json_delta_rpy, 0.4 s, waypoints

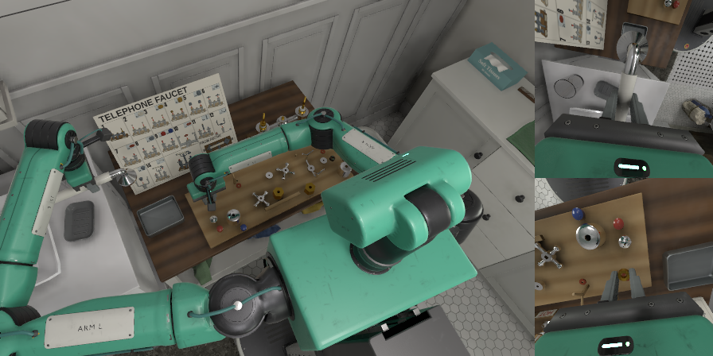R 468 217 97, -1 0 -100, -9 100 0, 20. L 506 498 343, 0 0 -100, -99 -13 0, 23. Base. Camera -6 270 1141, 41 -23 -88, -38 -92 7

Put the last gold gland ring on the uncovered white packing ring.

{"right": {"position": {"x": 64.8, "y": -124.8, "z": 41.0}, "grip": 0.00}, "left": {"position": {"x": 0.1, "y": -0.3, "z": 0.8}, "grip": 0.00}}
